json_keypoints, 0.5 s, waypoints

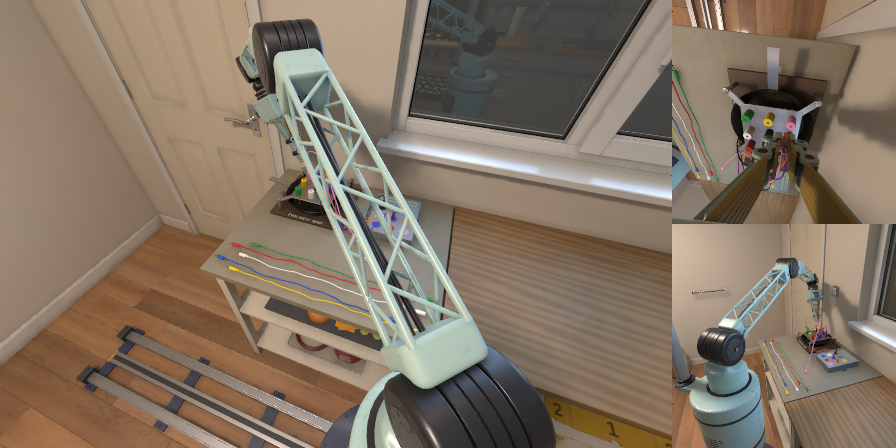R 933 -245 979, -42 -25 -87, 58 -82 -5, 10. Base. Camera 48 166 1560, 60 -38 -71, -54 -84 0
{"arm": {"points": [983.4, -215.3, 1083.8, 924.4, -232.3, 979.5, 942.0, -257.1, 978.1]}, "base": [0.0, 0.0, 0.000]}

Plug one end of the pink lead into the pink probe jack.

{"arm": {"points": [993.5, -212.0, 1051.4, 931.6, -245.6, 953.7, 943.9, -262.0, 953.7]}, "base": [-0.1, 0.0, 0.000]}
